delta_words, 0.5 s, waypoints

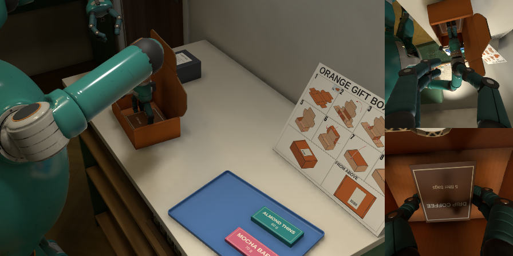R -176 929 1309, -1 100 1, -43 -1 90, 94, tips 0 -61 145, 12 50 146, -12 50 146. L -290 697 1480, 37 51 -77, 93 -21 31, 30, tips 0 24 146, 12 -23 147, -12 -23 147. Base. Camera 947, -1 60 80, 100 1 0

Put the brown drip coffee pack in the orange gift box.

R right 1 up 9 tipnear 1 open 4t500498500i500503500m500503500 L right 0 open 1t500501501i500500500m500500500 B500500500
